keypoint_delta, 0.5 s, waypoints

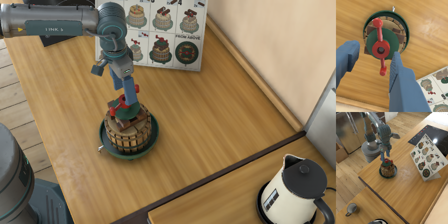R -137 914 743, -1 100 0, -54 0 84, 59. Base. Camera 1166, 1 81 58, 100 -1 0

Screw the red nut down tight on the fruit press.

R495510494514500512485500489 B500500500
